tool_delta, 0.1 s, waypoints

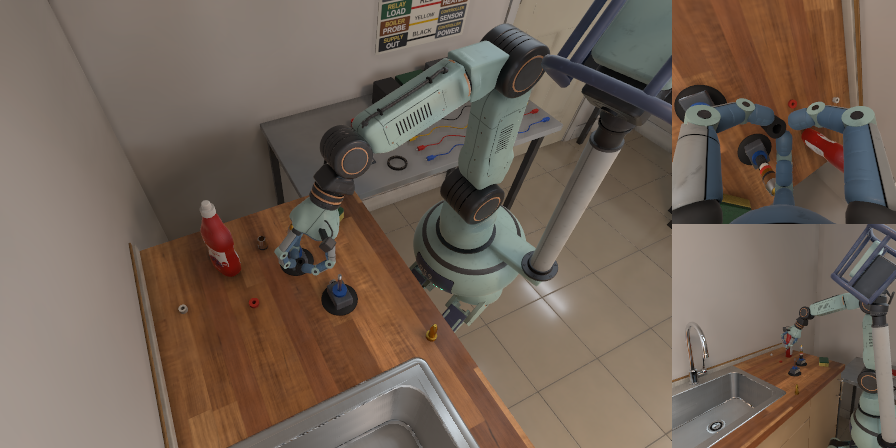R -82 672 464, -39 85 -36, -89 -25 38, 19, tips 0 -20 132, 12 7 130, -16 10 133. Base. Camera 834, 0 76 65, 100 0 0

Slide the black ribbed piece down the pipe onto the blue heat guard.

R487482483502500498486t500504498i500500500m503494497 B500500500
